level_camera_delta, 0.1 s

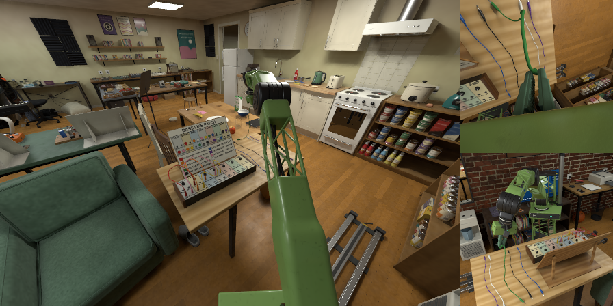R 198 390 1101, 27 95 13, 73 -29 62, 9. Base. Head -2 35. Camera 1493, 0 57 82, 100 0 0

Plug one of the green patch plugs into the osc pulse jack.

R481459517514497502491 B500500500 E499500
